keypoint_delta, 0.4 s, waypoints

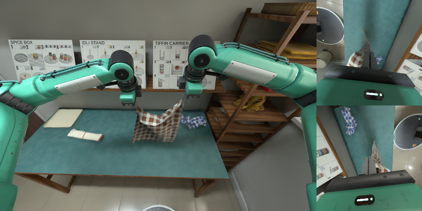R 121 305 376, 0 98 21, -1 21 -98, 2. L -109 345 381, 1 98 21, 1 -21 98, 2. Base. Head 0 42. Camera 1596, 0 67 74, 100 0 0

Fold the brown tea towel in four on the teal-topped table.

R500486500500501496500500505 L500486500500501495500499504 B500500500
